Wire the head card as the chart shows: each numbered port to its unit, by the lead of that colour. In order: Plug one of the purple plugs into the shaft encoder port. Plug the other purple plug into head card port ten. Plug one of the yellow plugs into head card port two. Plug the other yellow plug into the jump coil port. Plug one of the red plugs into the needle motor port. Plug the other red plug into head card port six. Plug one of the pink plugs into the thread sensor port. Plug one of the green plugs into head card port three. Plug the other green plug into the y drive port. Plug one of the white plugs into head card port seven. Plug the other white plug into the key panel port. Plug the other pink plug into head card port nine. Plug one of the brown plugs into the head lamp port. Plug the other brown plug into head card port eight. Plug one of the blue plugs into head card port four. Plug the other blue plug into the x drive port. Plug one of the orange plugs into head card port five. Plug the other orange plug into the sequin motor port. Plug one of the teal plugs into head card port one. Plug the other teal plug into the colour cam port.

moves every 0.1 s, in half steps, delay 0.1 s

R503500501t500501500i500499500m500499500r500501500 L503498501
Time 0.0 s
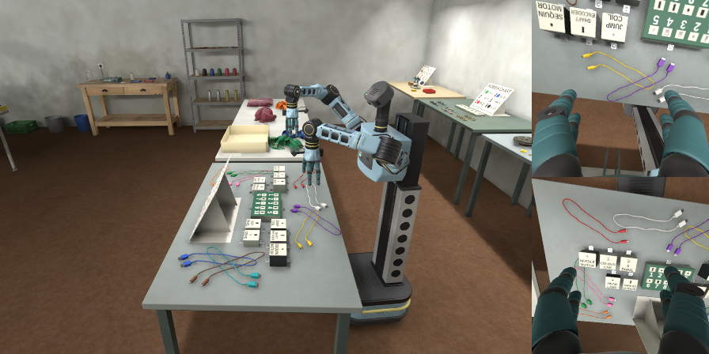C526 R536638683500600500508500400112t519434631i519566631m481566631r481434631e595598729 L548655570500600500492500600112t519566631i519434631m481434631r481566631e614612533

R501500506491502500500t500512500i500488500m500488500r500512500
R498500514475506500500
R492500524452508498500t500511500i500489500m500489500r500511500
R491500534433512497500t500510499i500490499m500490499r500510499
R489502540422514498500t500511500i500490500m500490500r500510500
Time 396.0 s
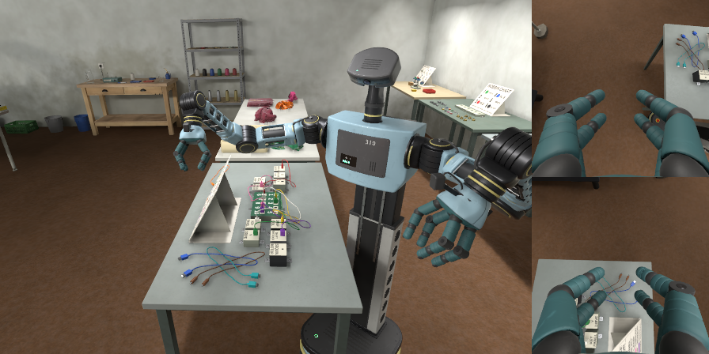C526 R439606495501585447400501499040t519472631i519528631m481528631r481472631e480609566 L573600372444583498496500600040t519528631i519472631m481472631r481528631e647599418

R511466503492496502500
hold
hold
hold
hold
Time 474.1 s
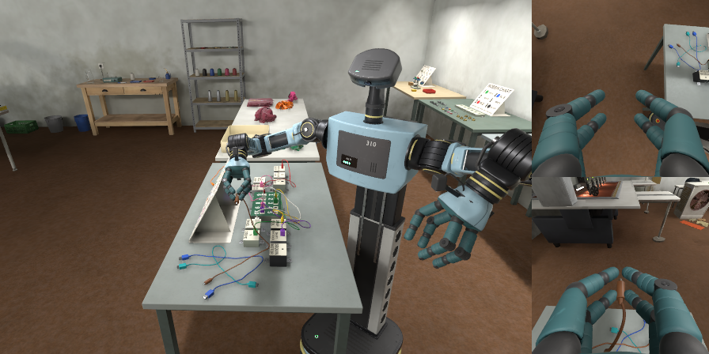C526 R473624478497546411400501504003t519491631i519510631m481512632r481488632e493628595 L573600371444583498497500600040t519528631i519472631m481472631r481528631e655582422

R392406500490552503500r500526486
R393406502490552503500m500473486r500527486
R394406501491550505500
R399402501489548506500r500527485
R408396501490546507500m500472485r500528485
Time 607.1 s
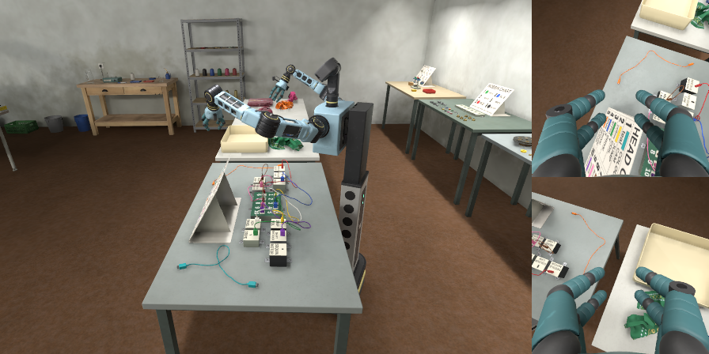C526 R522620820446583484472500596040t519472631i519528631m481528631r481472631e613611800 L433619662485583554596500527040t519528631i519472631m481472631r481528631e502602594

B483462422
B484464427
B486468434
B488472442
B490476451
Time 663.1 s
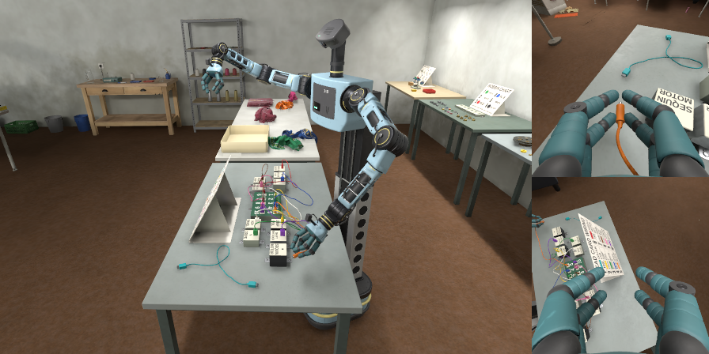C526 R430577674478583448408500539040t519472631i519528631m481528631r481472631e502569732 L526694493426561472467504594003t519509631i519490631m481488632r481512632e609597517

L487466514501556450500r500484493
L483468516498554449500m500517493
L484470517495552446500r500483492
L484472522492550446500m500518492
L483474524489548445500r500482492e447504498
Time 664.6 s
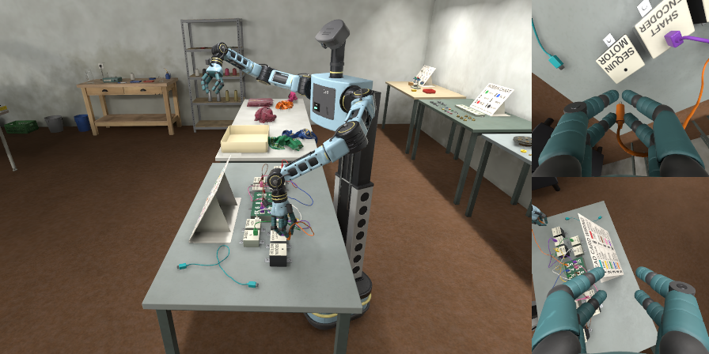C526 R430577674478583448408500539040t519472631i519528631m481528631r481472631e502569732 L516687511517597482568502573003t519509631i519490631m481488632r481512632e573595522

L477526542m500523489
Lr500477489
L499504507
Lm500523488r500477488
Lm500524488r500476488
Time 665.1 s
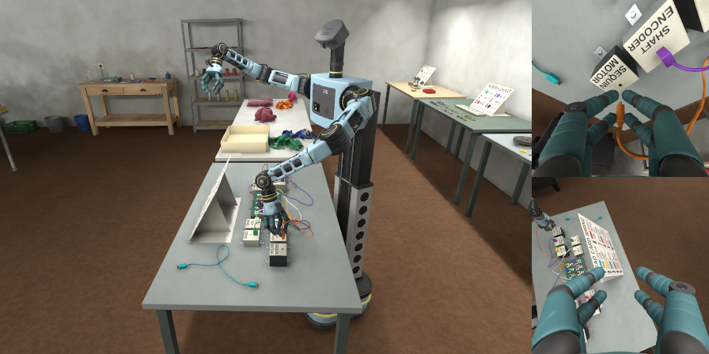C526 R430577674478583448408500539040t519472631i519528631m481528631r481472631e503569732 L511691518523594474574500567003t519509631i519490631m481488632r481512632e564600529

hold
L501510502r500475487
L503528501498500501500m500525487e484512517
L503548501
L503558501r500474487
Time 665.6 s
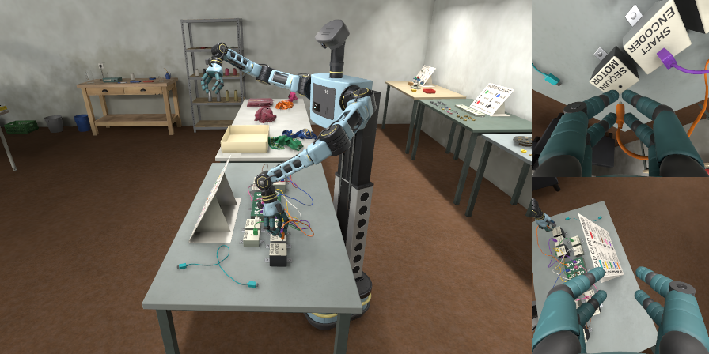C526 R430577674478583448408500539040t519472631i519528631m481528631r481472631e503569732 L511693518523594474574500567003t519509631i519490631m481488632r481512632e563600530

L503552501m500526486r500474486
L503536501
L502520499r500473486
L502512499m500527486
L502508499r500473485
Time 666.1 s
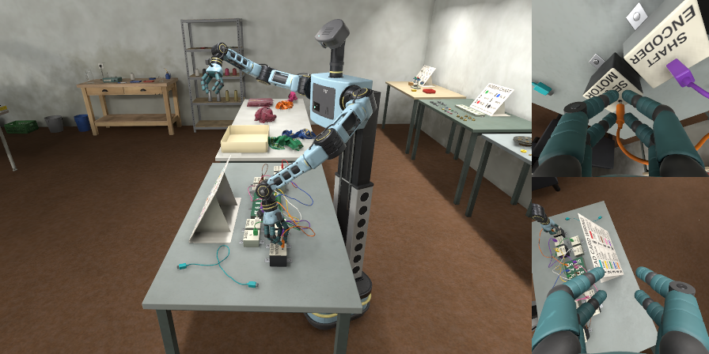C526 R430577674478583448408500539040t519472631i519528631m481528631r481472631e503569732 L511703519523594474574500567003t519509631i519490631m481488632r481512632e560606535

L503506501m500528485r500472485
L503506501505500506500
L504502498515500515500r500472484
L505500497525500523500m500528484r500471484
L509498495533500528500m500529484
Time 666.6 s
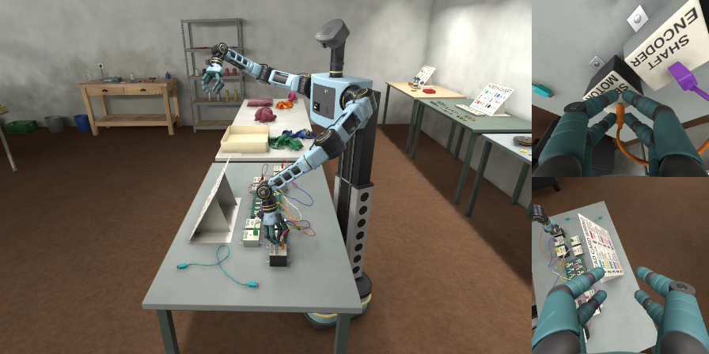C526 R430577674478582448408500539040t519472631i519528631m481528631r481472631e503569732 L510703519521595475574501567003t519509631i519490631m481488632r481512632e561606534

L507498496529500525500
L505500497521500518500r500471483
Lm500530483r500470483
hold
hold
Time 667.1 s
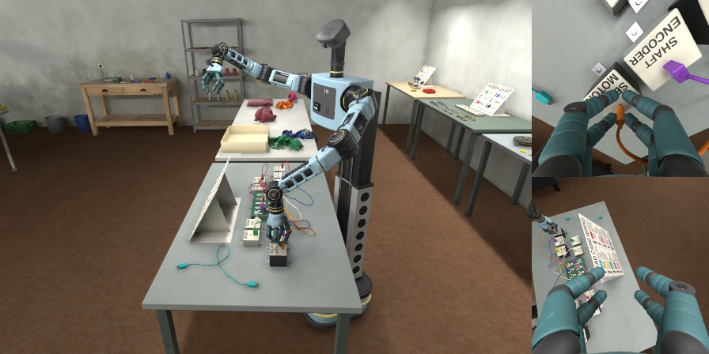C526 R430577674478583448408500539040t519472631i519528631m481528631r481472631e502569732 L511703518507599491574501567003t519509631i519490631m481488632r481512632e570604527

Lr500469482
Lm500531482
hold
L501506502
L499510503r500468481
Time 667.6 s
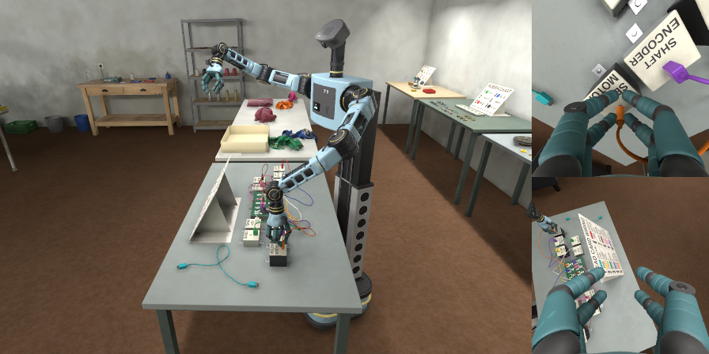C526 R430577674478583448408500539040t519472631i519528631m481528631r481472631e502569732 L511703518507599491574501567003t519509631i519490631m481488632r481512632e570604527

L500514504m500532481
L500518504
L501520502
L501522502r500467481
L501518502m500533480r500467480
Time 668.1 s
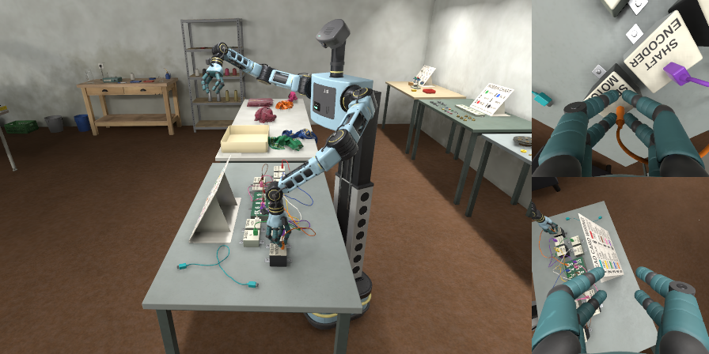C526 R430577674478582448408500539040t519472631i519528631m481528631r481472631e502569732 L511704518507599491574501567003t519509631i519490631m481489632r481512632e569605528

hold
L503516501r500466480
hold
Lm500534480r500466479
hold
L503512501m500534479r500465479
L503504501
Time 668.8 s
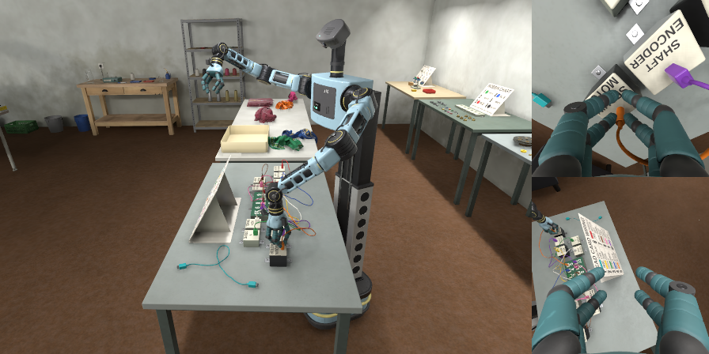C526 R430577674478582448408500539040t519472631i519528631m481528631r481472631e502569732 L511705519507599490574501567003t519509631i519490631m481489631r481512631e569606529

L503498501r500465478
L503496501m500535479
L503496501
L503496501501500502500m500535478r500464478
L503498501
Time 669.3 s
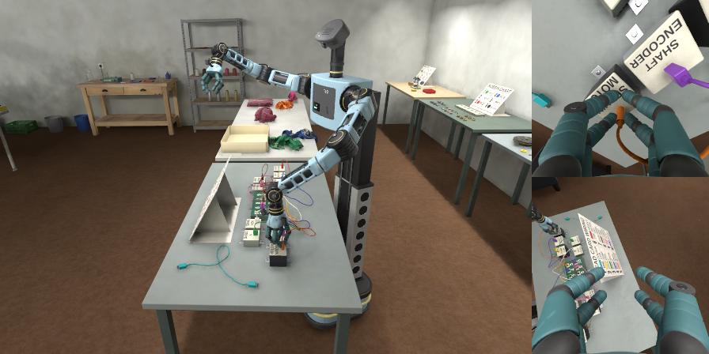C526 R430577674478583448408500539040t519472631i519528631m481528631r481472631e502569732 L511704518507599491574501567003t519509631i519490631m481489632r481512632e570605528

L503504501
L503508501t500508500i500492500m500528481r500471481
Lt500516500i500485500m500520485r500480484
Lm500517485r500482485
Li500490500m500516487r500485487
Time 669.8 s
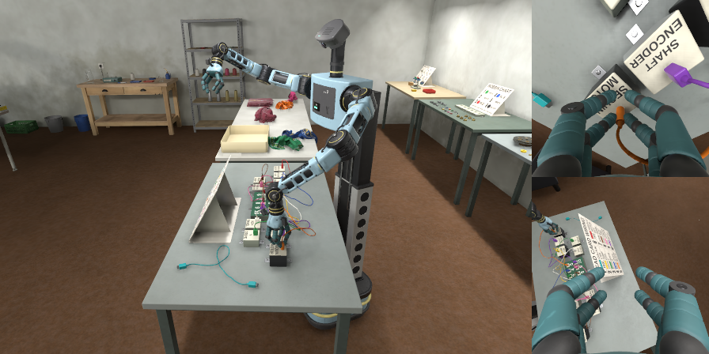C526 R430577674478582448408500539040t519472631i519528631m481528631r481472631e503569732 L511704518506599491574501567015t519516632i519485631m481488631r481512631e570605528

Lm500513490r500487490
Lm500511492r500489492
Lm500509494r500491494
Lm500507496r500493496
Lm500505498r500495498
Lm500503500r500497500
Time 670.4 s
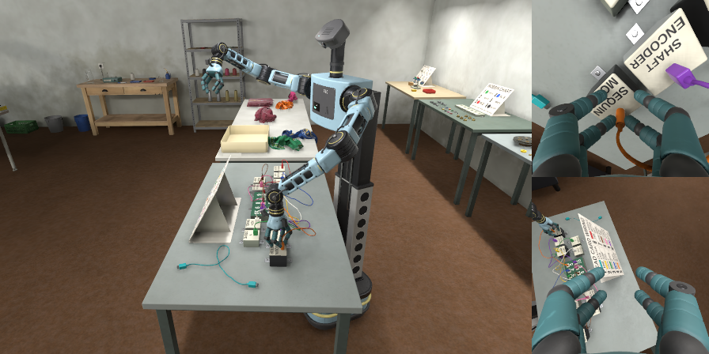C526 R430577674478583448408500539040t519472631i519528631m481528631r481472631e503569732 L511705518506599492574501567034t519525631i519475631m481487626r481513626e570606528

Lm500501501r500499501
Lm500499502r500501502
Lm500497502r500503502
Lm500495502r500505502
Lm500493502r500507502
Lm500491502r500508502
Lr500507502
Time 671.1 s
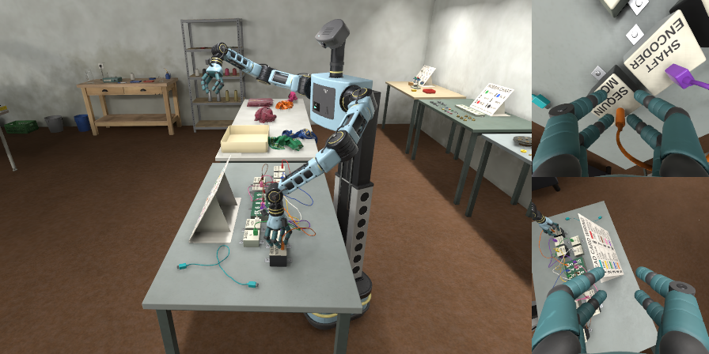C526 R430577674478583448408500539040t519472631i519528631m481528631r481472631e503569732 L511705519506599492574501567034t519525631i519475631m481482629r481518629e570606528

Lm500495501
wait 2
Lr500501500
hold
L503480501
L503452501e506470481
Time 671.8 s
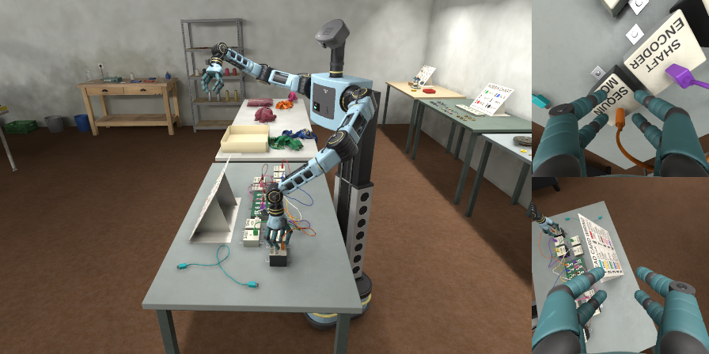C526 R430577674478583448408500539040t519472631i519528631m481528631r481472631e503569732 L511705519506599492574501567034t519525631i519475631m481475631r481525631e570606528

L502414499501500502500
L501382497502500504500
L498370492509490513500
L495374487518472527500
L493388481526454536500
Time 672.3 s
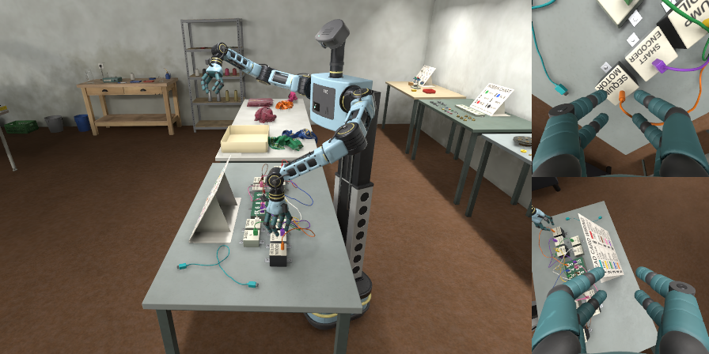C526 R430577674478583448408500539040t519472631i519528631m481528631r481472631e503569732 L510686518502600493572503569035t519525631i519475631m481475631r481525631e576596521

L491400478528444540500
L487410475527438542500
L483414473526436541500
L474416464528434540500e553474488
L463418456527434538500
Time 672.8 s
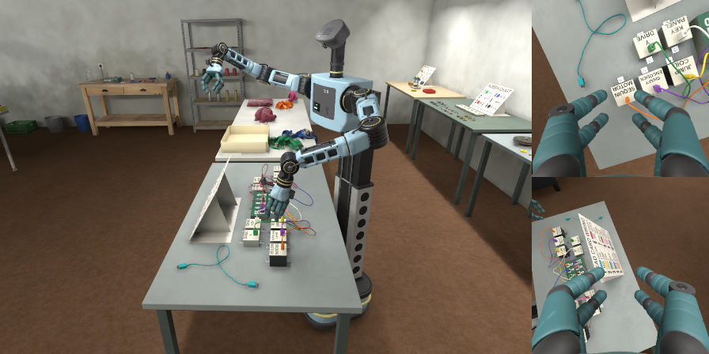C526 R430577674478583448408500539040t519472631i519528631m481528631r481472631e502569732 L506666514473596506538505592035t519525631i519475631m481475631r481525631e593589515

L453434448519446533500
L445458447509462527500
L456480460502478517500
L472494476
hold
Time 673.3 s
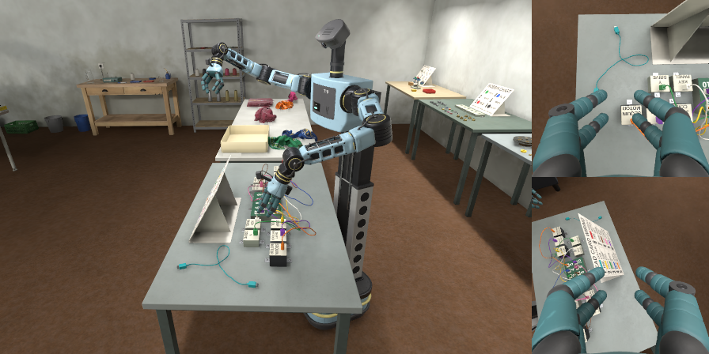C526 R430577674478583448408500539040t519472631i519528631m481528631r481472631e502569732 L496656504454589504508499600035t519525631i519475631m481475631r481525631e596587514

hold
hold
hold
hold
hold
B502504495
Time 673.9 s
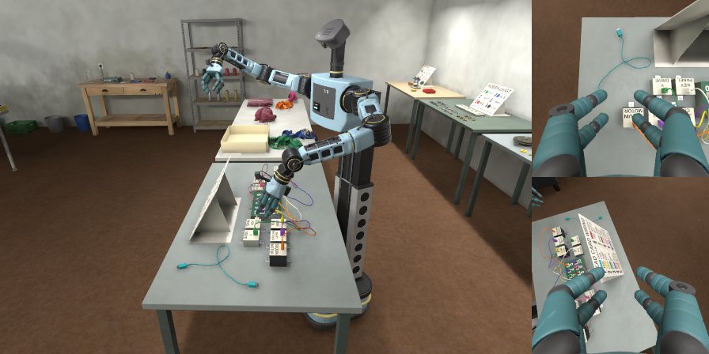C526 R430577674478583448408500539040t519472631i519528631m481528631r481472631e503569732 L496656503453588503507500600035t519525631i519475631m481475631r481525631e595587515

B507512482
B514522465
B520532450
B526540439
L501504493 B529545431
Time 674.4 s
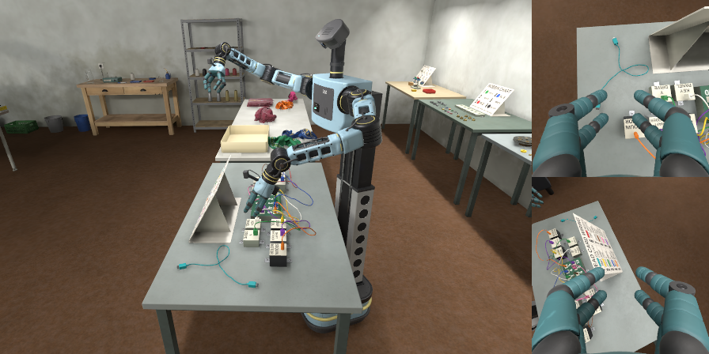C526 R432577680474582450412500547040t519472631i519528631m481528631r481472631e509569730 L482655504453588507516500599035t519525631i519475631m481475631r481525631e581587506

B531547427
B531547427
B529544432
B525538440
B519529453
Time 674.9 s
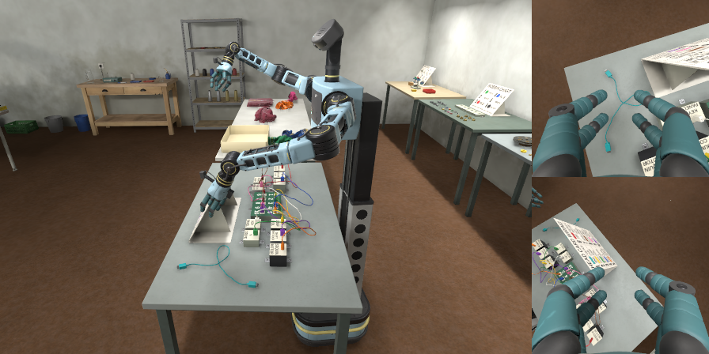C526 R438577691462583458426500567040t519472631i519528631m481528631r481472631e526569722 L444656509457588519540500592035t519525631i519475631m481475631r481525631e541587487

B513520469
B506509486
hold
hold
hold
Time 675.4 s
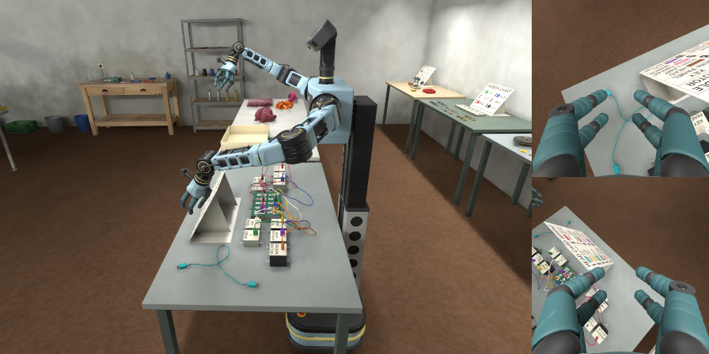C526 R441577696458583462433500574040t519472631i519528631m481528631r481472631e533569719 L429656514459588523549500587035t519525631i519475631m481475631r481525631e524587482

hold
hold
hold
hold
hold
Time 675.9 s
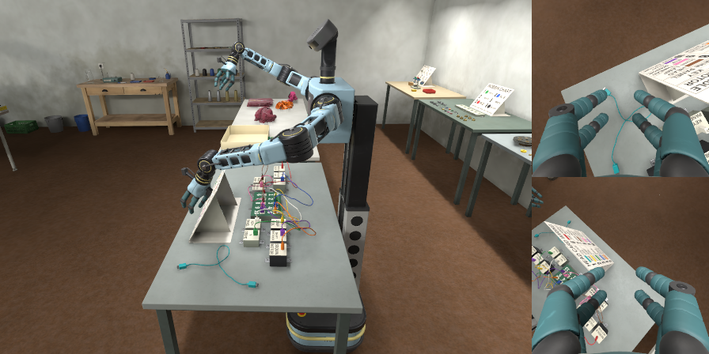C526 R441577696458583462433500574040t519472631i519528631m481528631r481472631e532569719 L429656514459588523548500587035t519525631i519475631m481475631r481525631e524587483

hold
hold
hold
hold
R502502499 L502502499
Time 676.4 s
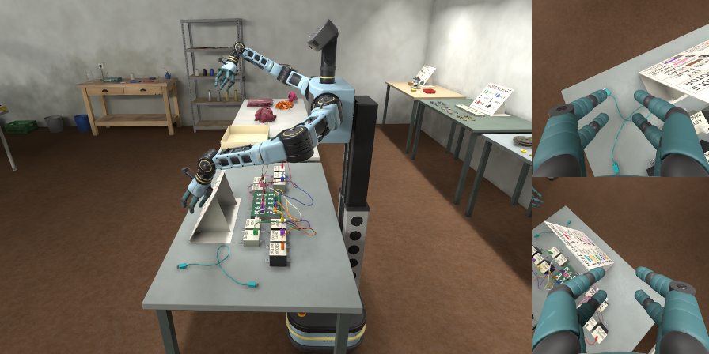C526 R442577697458583462433500574040t519472631i519528631m481528631r481472631e532569719 L429656514459588523548500587035t519525631i519475631m481475631r481525631e524587482

R504512500e496514497 L503512501e496516502
R504530500e496532497 L504530500e496532502
R504548500e496550497 L503548501e496552502
R502564499e497560499 L502562499e496562505
R502566499e500560500 L500564500e496560505
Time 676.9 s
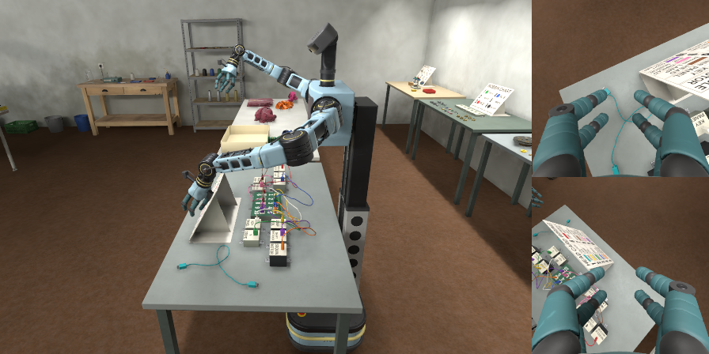C526 R442581697458583462433500574040t519472631i519528631m481528631r481472631e532573719 L429660514459588523548500587035t519525631i519475631m481475631r481525631e524591482

R502564499e500560500 L502564499e496560505
R504554500e499554498 L503556501e496554502
R504552500e496554497 L504554500e496556502
R504550500e495554496 L504550500e498556501
R503542501e493550495 L503542501e500554500
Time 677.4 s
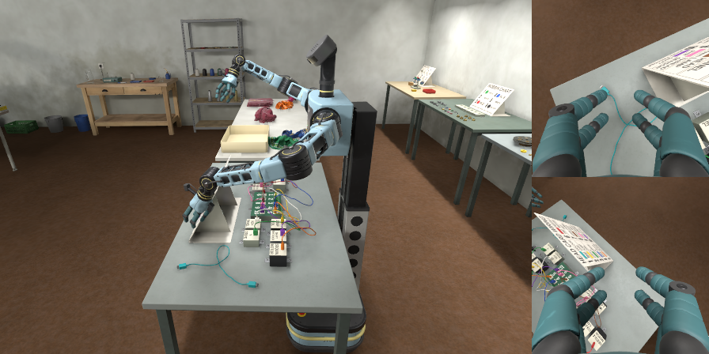C526 R442594696458583462433500574040t519472631i519528631m481528631r481472631e533585719 L429673514459588523548500587035t519525631i519475631m481475631r481525631e523603483

Re493534495
hold
L502500499
hold
hold
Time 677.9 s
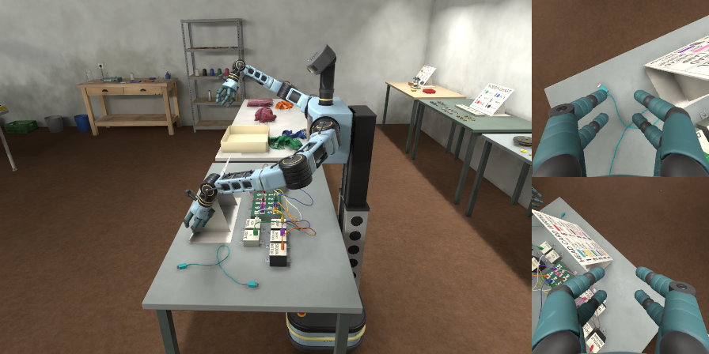C526 R442600697458583462433500574040t519472631i519528631m481528631r481472631e532591718 L429678514459588523548500587035t519525631i519475631m481475631r481525631e524609482

hold
hold
L486500494508496511500
R504500498 L470502486519490524500
L455514478531482542500
L451530476538476555500
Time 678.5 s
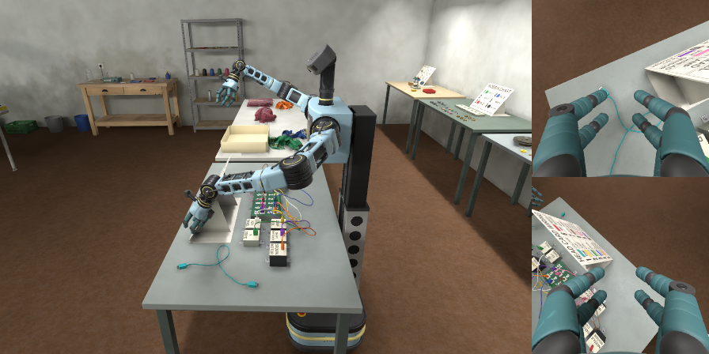C526 R442600697458583462433500574040t519472631i519528631m481528631r481472631e532591718 L427678514454585525547499588035t519525631i519475631m481475631r481525631e524610482

L458546472532468562500
L469556476526460563500e504538507
L482554487520456555500e485518515
L491552491512454545500
L496548493505454536500
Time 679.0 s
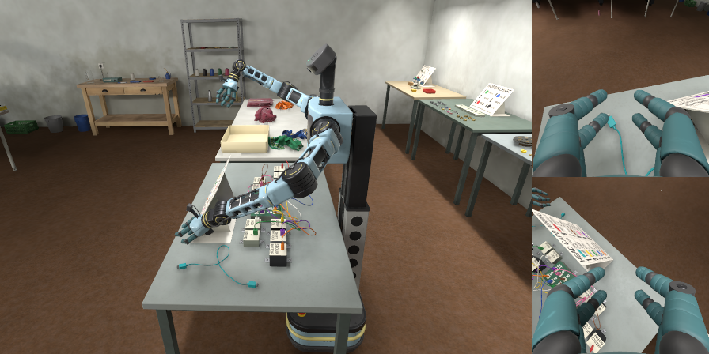C526 R442600696458583462433500574040t519472631i519528631m481528631r481472631e532591719 L418686510421555527529494596035t519525631i519475631m481475631r481525631e526617483

L498552492500450530500
L495564494496438527500
L492576497492432520500
L491584500489440510500
L493578499489456501500
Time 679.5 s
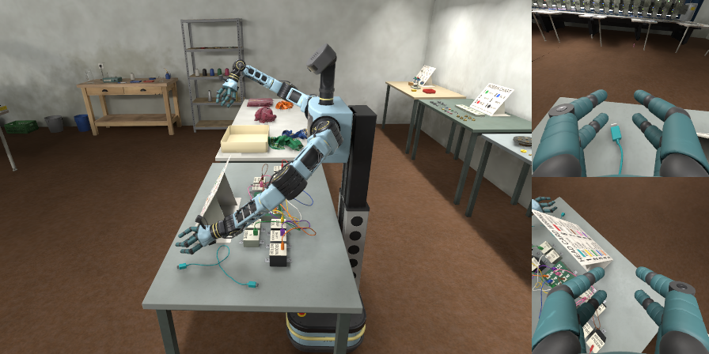C526 R442600696458583462433500574040t519472631i519528631m481528631r481472631e532591719 L415697508406535496494495600035t519526631i519475631m481475631r481525631e518624491

L496552502492474497500
L500526500
hold
hold
hold
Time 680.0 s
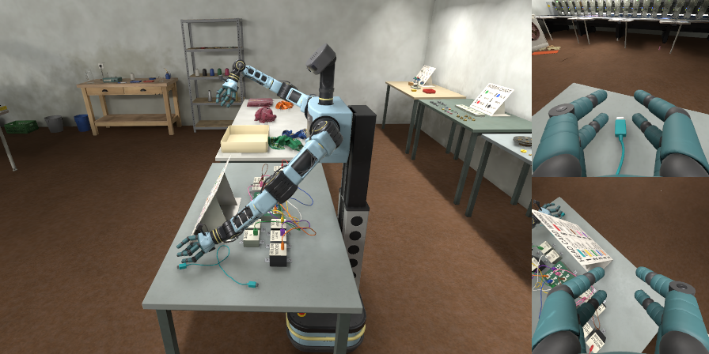C526 R442600697458583462433500574040t519472631i519528631m481528631r481472631e532591719 L414708508409534476474500597035t519526631i519475631m481475631r481525631e513633501

L503528501499496498500t500499500i500501500m500501500r500499500
L504552503499494498500
L504562503e499554555
L504552500500496500500
L504536500
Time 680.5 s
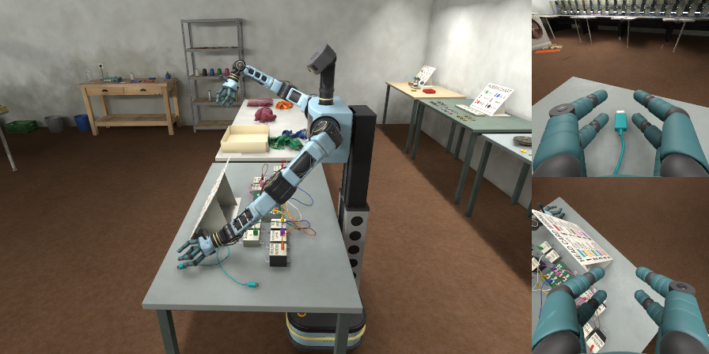C526 R442600697458583462433500574040t519472631i519528631m481528631r481472631e532591719 L414714508410535474472500596033t519525631i519475631m481476631r481524631e512638507

L504522498
L504512498
hold
hold
hold
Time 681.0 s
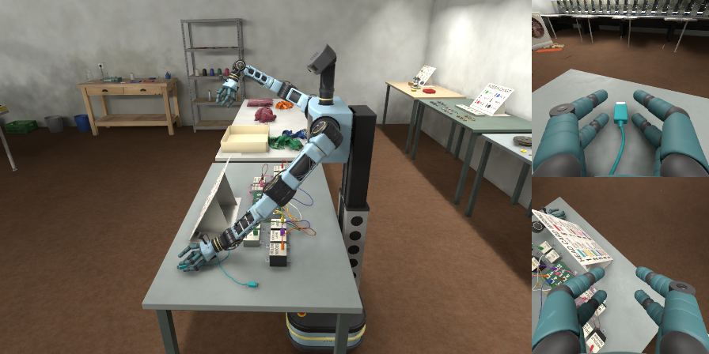C526 R442600697458583462433500574040t519472631i519528631m481528631r481472631e532591719 L414719508410534473471500596033t519525631i519476631m481476631r481524631e513642512

hold
Lt500494500i500505500m500504500r500495500
hold
Lt500494500i500505500m500504500r500495500
Lt500494500i500505500m500504500r500494500
Lt500494499i500505500m500504500r500494499
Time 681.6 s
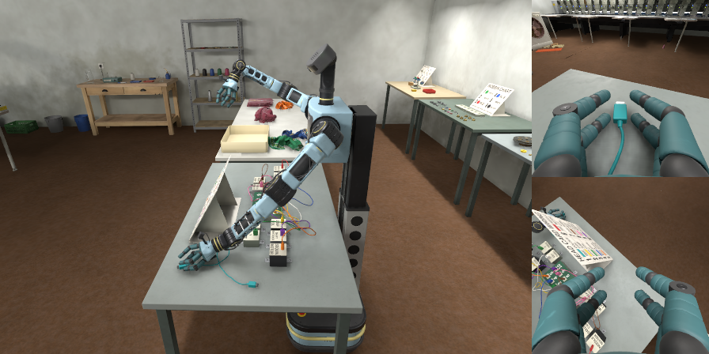C526 R442600697458582462433500574040t519472631i519528631m481528631r481472631e532591719 L414719508410534473471500596023t519519631i519480631m481479631r481523632e513642512

Lt500494499i500505500m500504500r500493499
Lt500494500i500505500m500504500r500493499
Li500505500m500504500
Lt500496500i500505500m500505500r500494499
Lt500495500i500505500m500505500r500494500
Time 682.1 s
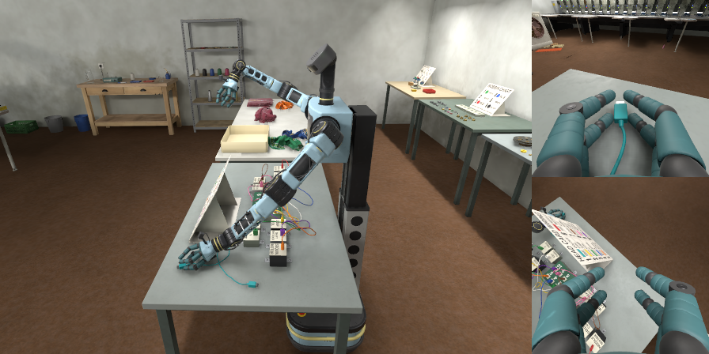C526 R442600697458582462433500574040t519472631i519528631m481528631r481472631e532591719 L414719508410534473471500596008t519511631i519487631m481483631r481518632e513642512

Lt500495500i500505500m500499500r500499500
Lt500496500i500505500m500499499r500499499
Li500505500r500499499
Lt500493496i500510495m500514495r500486495
Lt500494497i500509495m500513496r500486496
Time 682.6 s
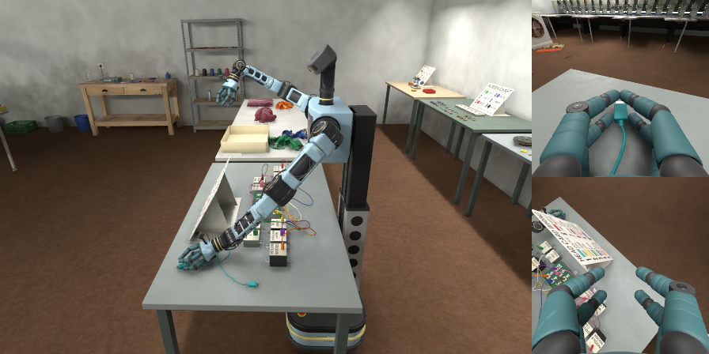C526 R442600697458582462433500574040t519472631i519528631m481528631r481472631e532591719 L414719508410534473471500596000t519506631i519492632m481483631r481518631e513642512

Lt500499498i500504497m500509498r500489497
L504498498t500504500i500498499m500505500r500492499
L503492496t500506500i500497500m500504500r500493499
L503482496t500504501m500505500r500492499
L501466497m500506499r500491499
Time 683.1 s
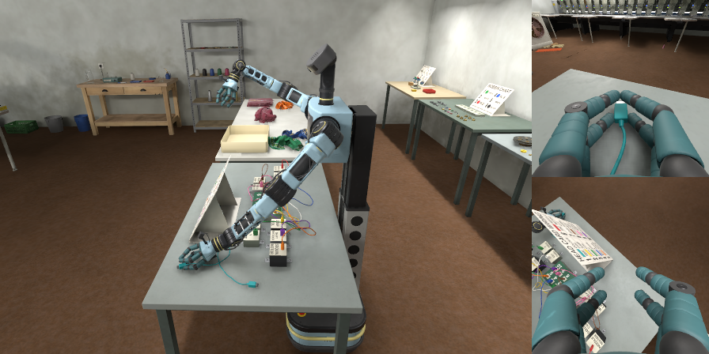C526 R442600697458583462433500574040t519472631i519528631m481528631r481472631e532591719 L414719508410534473471500596000t519508630i519492630m481485632r481517632e513642511

L502452499m500508498r500490498
L502440499m500509498r500489498
L502444499m500510497r500489497
L502462499m500512497r500488496
L502482499m500513496r500487496
